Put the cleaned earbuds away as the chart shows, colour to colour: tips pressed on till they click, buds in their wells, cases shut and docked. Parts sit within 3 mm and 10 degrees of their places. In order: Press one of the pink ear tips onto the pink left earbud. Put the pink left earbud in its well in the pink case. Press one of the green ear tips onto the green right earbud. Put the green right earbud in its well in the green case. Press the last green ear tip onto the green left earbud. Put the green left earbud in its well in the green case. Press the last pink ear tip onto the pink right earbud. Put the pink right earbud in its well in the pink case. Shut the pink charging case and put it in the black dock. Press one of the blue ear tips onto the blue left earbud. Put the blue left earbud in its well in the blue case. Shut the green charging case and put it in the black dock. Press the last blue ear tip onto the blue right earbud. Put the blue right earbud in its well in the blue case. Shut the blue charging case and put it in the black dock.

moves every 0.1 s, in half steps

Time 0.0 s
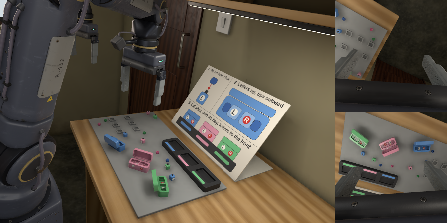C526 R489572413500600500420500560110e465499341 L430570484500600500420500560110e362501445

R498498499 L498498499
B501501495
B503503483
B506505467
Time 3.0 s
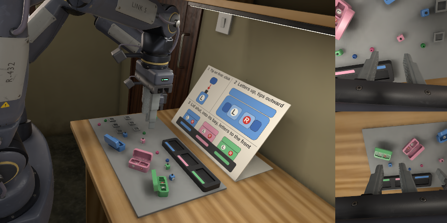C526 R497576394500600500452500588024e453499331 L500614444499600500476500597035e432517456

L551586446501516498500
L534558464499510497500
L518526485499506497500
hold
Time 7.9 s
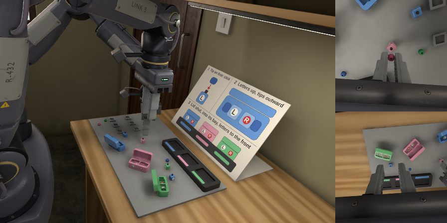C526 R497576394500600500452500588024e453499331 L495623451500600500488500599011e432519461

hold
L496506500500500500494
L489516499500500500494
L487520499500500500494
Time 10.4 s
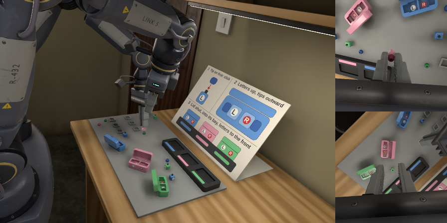C526 R497577408482594530524474594024e457500334 L493612443514595472445531577011e421513466

R499546577524602568500 L499484449422406505500
R500580575519596572500 L498488453419414510500
R496610569515578568500 L500490463433434513500e475532566
R492622560509558558500 L498492474450456511500e485528551
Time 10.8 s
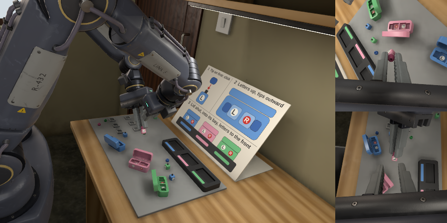C526 R497594423468576557582492557024e469505341 L493609434532575442415549517011e414517479

R490606543507532533500 L498496487474478506500e494518527
R488582525503514515500 Le499508511
R491542511
R494514503
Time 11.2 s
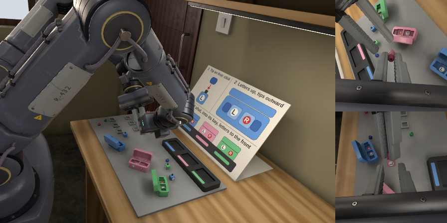C526 R496608428465571562588501548024e480513347 L493609433534571438413549507011e413519482

R497500501501500498500
hold
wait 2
L499500497
hold
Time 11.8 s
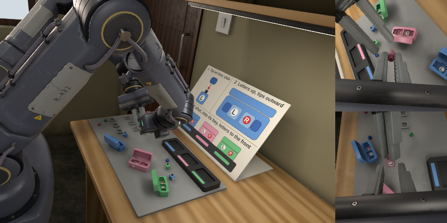C526 R496608428466571562588500548024e480513347 L493609433534571438413549508011e413519482

hold
hold
R494508506 L498498499500500500504
R490516513
R488516514
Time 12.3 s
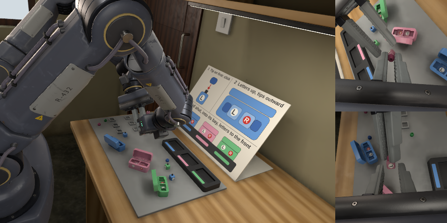C526 R495610430466571562588500548024e481514348 L493609433534571438413549508011e413519482

R492510510500500500494
R495504504
hold
hold
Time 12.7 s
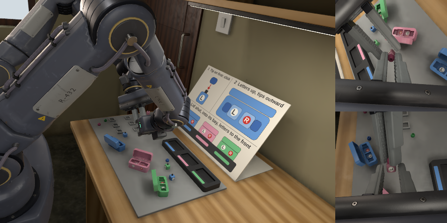C526 R494611431466571562588500548024e482514349 L493609433534571438413549508011e413519482

hold
R498500499500500500494
hold
R498500499500500500494
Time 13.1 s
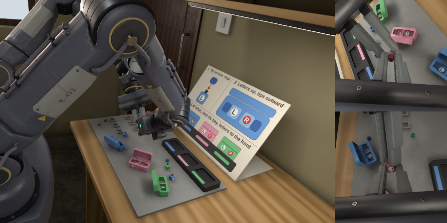C526 R494611431466571562588500548015e482514349 L493609433534571438413549508011e413519482

L498498499500500500510
L498498499500500500509
hold
hold
R498498499
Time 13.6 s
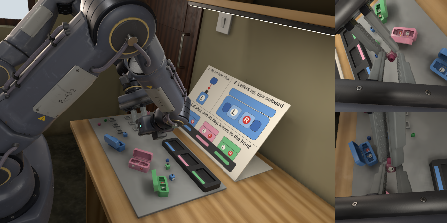C526 R494611431466571562588501548015e482514349 L493609433534571438413548508020e413519482

R498492499 L493496508
R500488496499500497500 L486496517503502499500
R501494487494492485500 L470504538513508498500
R500504475484480471500 L451516560524516497500
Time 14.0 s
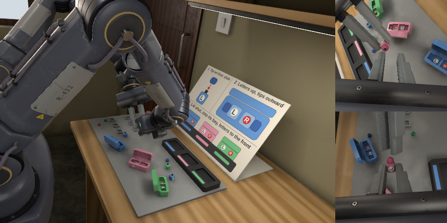C526 R494610429468574559586496551015e480513349 L489610438533574441414549513020e411517482

R497508460472460452500 L427530586542530498500
R495510447457444437500 L410542605558544498500
R496514441447432434500 L399548613565554502500
R499518444445432442500 L398548615562556507500
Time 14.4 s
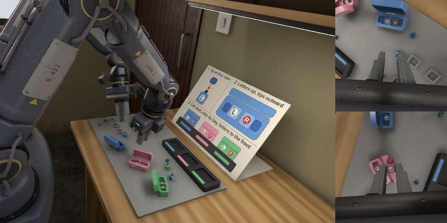C526 R494613419487596523554488583015e469506355 L472618460519592465425536556020e404512479

R501530453453442458500 L396546618562560512500
R501536466464458473500 L399542613558560516500
R500526479479478488500 L422532587544548515500
L448520560529532514500
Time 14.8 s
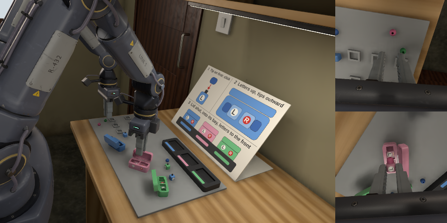C526 R494619413500600500530500595015e464505366 L454626480503600495450506587020e401509475

L474508531516516509500
L488502509507506504500
hold
hold
R498500499
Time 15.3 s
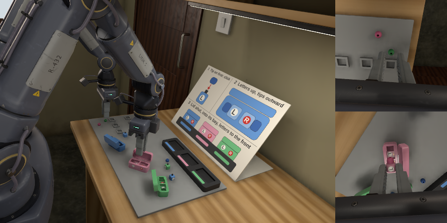C526 R494619413500600500530500595015e464505366 L452627483500600500454500589020e402508475

hold
hold
R498502499
hold
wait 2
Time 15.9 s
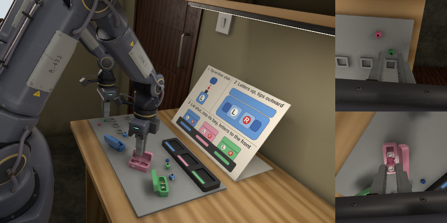C526 R494619413500600500530500595015e464505367 L452627483500600500454500589020e402508475

R491508500
R486518501501500498500
R486528501
R496530500
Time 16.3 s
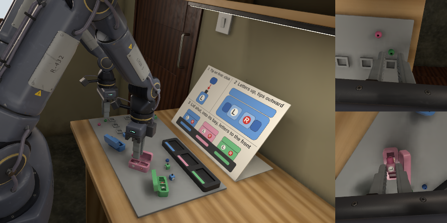C526 R492624414500600500530500595015e464506369 L452627483500600500454500589020e402508475

R498528499
R499520497
R498512499
R499508497
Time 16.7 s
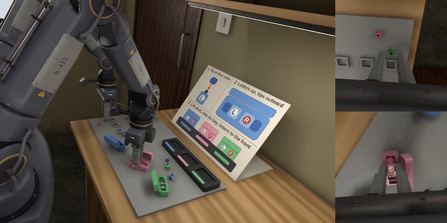C526 R492627414500600500530500595015e466508371 L452627483500600500454500589020e402508475

hold
hold
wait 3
R500498500
hold
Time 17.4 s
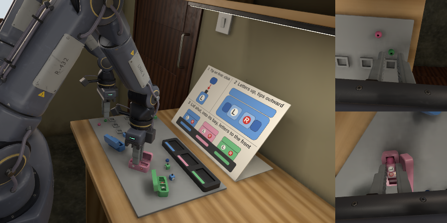C526 R492628414500600500530500595015e466508372 L452627483500600500454500589020e402508475

hold
hold
R499498497500500500506 L500512500
L502522501
L500526500
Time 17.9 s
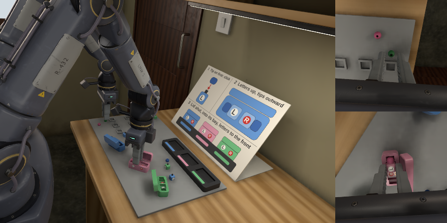C526 R492628414500600500530500595015e466508372 L452630483500600500454500589020e404509475

L500522500
L498514499
R498500499500500500510 L498508499500500500496
R498500499500500500504
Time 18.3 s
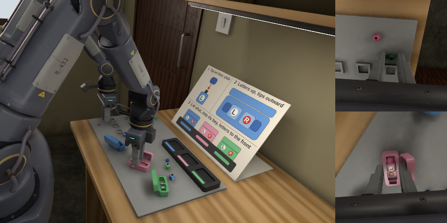C526 R492628414500600500530500595025e466508372 L452633483500600500454500589020e406511476

R498498499500500500496
hold
hold
L498498499501500498496
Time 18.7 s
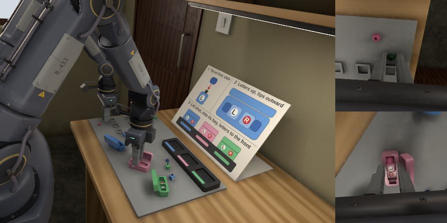C526 R492628414500600500530500595021e466508372 L452633483500600500454500589012e406511476

hold
L498498499500500500497
R500500500500500500497
R500500500500500500497 L501500498500500500497
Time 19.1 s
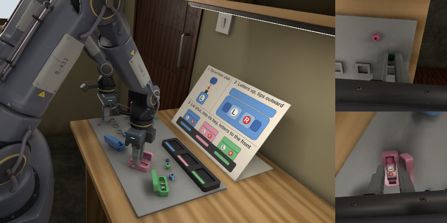C526 R492628414500600500530500595021e466508372 L452633483500600500454500589011e406511476

R499496497 L501496498
R499474497 L504474500
R498448499 L513454505
R499420506 L541452516500498500500
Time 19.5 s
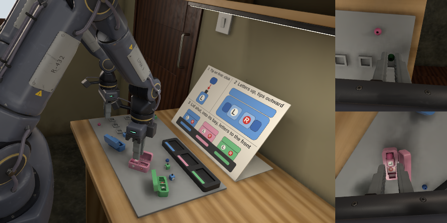C526 R492621414500600500531500595018e464506369 L454627484500600500454500589011e404509475

R498410512500500500505 L576462528500496500500
R500432525 L603480537502496501500
R499470531 L614494542502496501500
R500492530 L621500546500496500500
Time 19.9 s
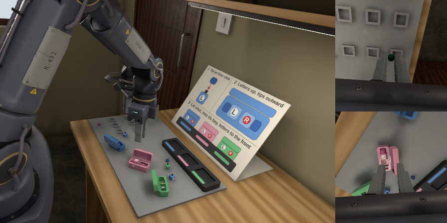C526 R492610419500600500530500595023e460503365 L475624492499600500451500587011e414515477

R498498520 L618500547501494498500e575568521
R497498510 L619498545501494498500e578576516
L611498543501494498500
L592498533
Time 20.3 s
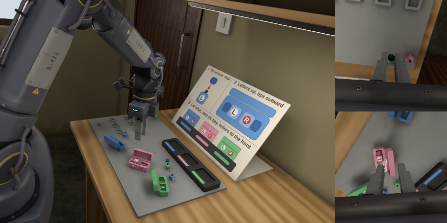C526 R492610421500600500531500595023e460504367 L499624501499600500448500585011e430530480

L561498522501498498500
L530498512
hold
hold
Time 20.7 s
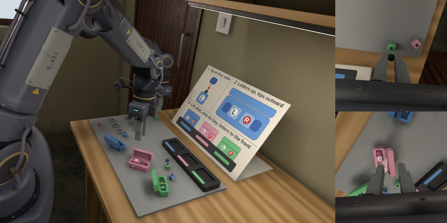C526 R492610421500600500530500595023e460504367 L505624503500600500448500585011e436537479

hold
L493508496501500498494
L489518491500500500494
L489518491500500500494
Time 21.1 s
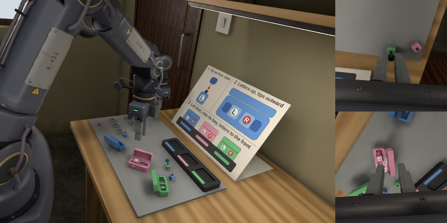C526 R492610421500600500531500595023e460504367 L503626503500600500448500585011e435536480

L496514495
L498510499
L498512499
hold
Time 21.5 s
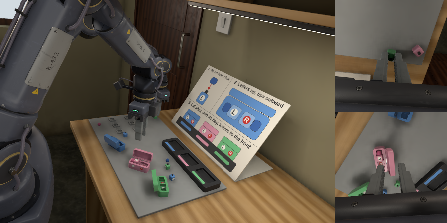C526 R492610421500600500531500595023e460504367 L503629502500600500448500585011e435537480

hold
hold
L498506499
L496512500
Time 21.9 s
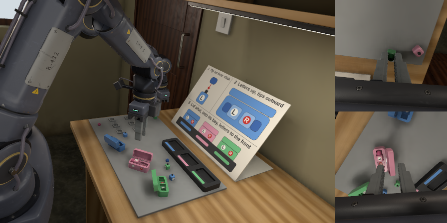C526 R492610421500600500531500595023e460504367 L503629502501600500448500585011e435537480

L496516500
L494518499
L494520499
L496516500
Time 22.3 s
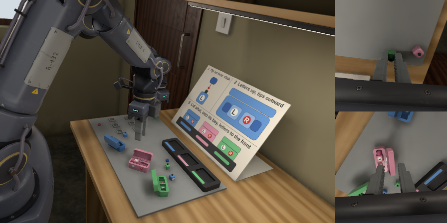C526 R492610421500600500531500595023e460504367 L503630502501600500448500585011e435537480

L498504499
R500498500502502501500 L499490497
R503496506510512506500 L499468493500504500500
R507494513522524514500 L496440482495512497500
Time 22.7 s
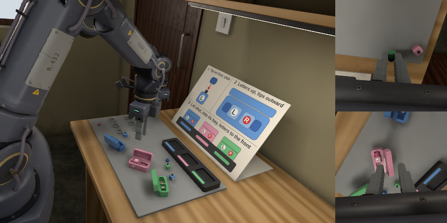C526 R493609422498600505536497593023e461504366 L503626502501600500449501586011e435536480

R513492521536542529500 L493418446485536490500
R519488531547558542500 L489412409475560479500
R525484537551566553500 L487432379468582466500
R524482539548562558500 L482466367467592457500
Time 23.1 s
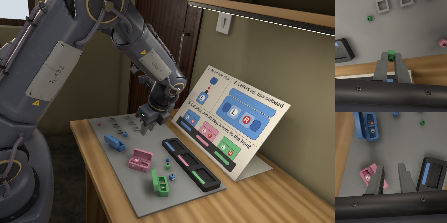C526 R497607429477589540571487569023e470507357 L501612483513597479494522597011e423526482

R519490540540552556500 L483488362471592450500
R511498538532540550500 L483492358473592442500
R500506530518522530500 L483492361477586435500e453534561
R494510519 L483492369481578430500e459550566
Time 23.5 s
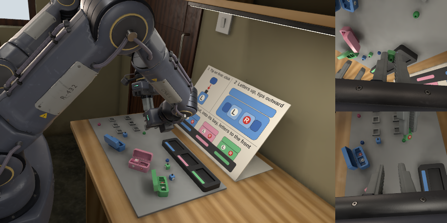C526 R499607436466571562588500548023e481514353 L497610454528582450561525575011e412527491

R491508511503502502500 L485490396487560440500
L490492428492540457500
L495496460495520477500
hold
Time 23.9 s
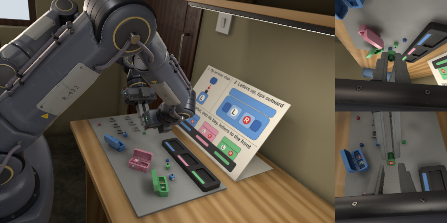C526 R498608437466570563588500548023e482515353 L496609442534571438582509556011e408535500

R498498499 L499498497499502497500
hold
L498500499500500500500
L498498499500500500504
R494504506
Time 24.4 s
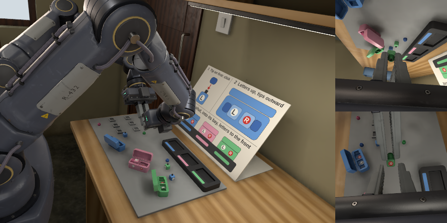C526 R498608437466570563588499548023e482515353 L496609442534571438583509556011e408535500

R490510513
R490512515
R494510510500500500494
hold
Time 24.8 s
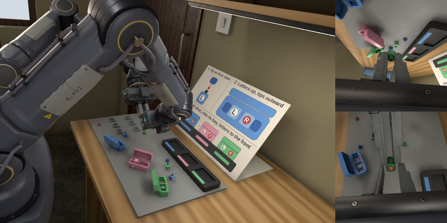C526 R497611440466570562588500548023e483516355 L496609442534571438583509556011e408535500

L498500499
hold
R498500499500500500494
hold
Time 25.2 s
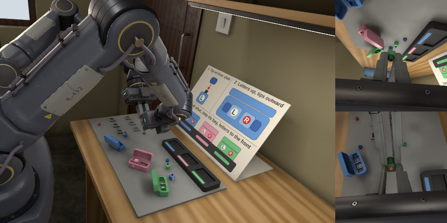C526 R497611440466570562588500548015e483516356 L496609442534571438583509556011e408535500

hold
R499498497
R499498497500500500494 L499498497500500500510
L498498499500500500509
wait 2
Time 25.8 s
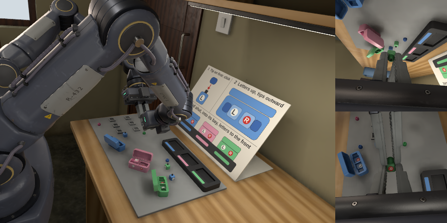C526 R497611440466570562588500548015e483516356 L496609442534571438583509556016e408535500

hold
hold
R498498499
R499494497 L494500506
R502490492498500499500 L490506517503500502500
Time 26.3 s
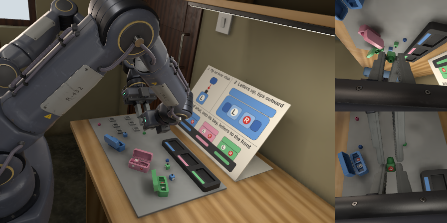C526 R497610439466570562588500548015e483516355 L495609443534571438582509556020e407535500

R510494469486504497500 L487526536517498511500
R520502440472510493500 L488546555536498522500
R533508399452518487500 L493564574563496539500
R544510367437524481500 L498570590582494550500
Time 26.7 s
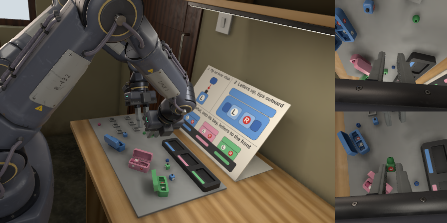C526 R502611424476586546592505539015e477511355 L493620456519592464580507560020e413529493

R551514345428530476500 L500556582578494545500
R553522342429532472500 L499538564559496533500
R543530368439528473500e467488534 L498518536536498518500
R532536406456520480500e486502538 L499506513
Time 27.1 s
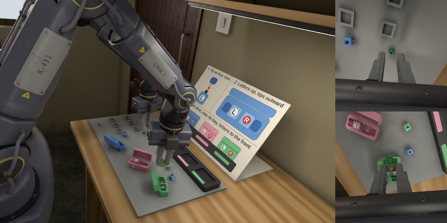C526 R512616396497600507598502518015e465504359 L494627467500600499578500563020e428526477

R515526451476510489500e498506529
R503512481e500504516
hold
hold
hold
